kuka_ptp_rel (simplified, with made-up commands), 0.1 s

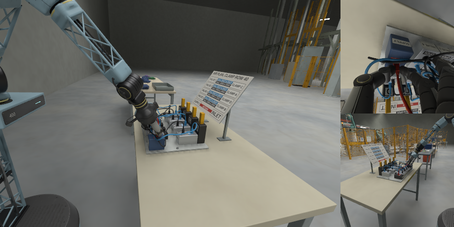R joints 39 42 28 106 20 15 -145, 803 -130 964, 46 25 -85, -29 95 12, 5, tips 0 -15 174, 30 95 176, 0 13 178, -30 98 175. Torso joints 550. Base. Camera 681 -839 1309, 24 92 -32, 97 -23 5

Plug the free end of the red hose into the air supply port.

PTP_REL {A1 -0.06, A2 -0.18, A3 -0.06, A4 -0.14, A5 -0.06, A6 0.28, A7 0.17}
GRIP(0.0)
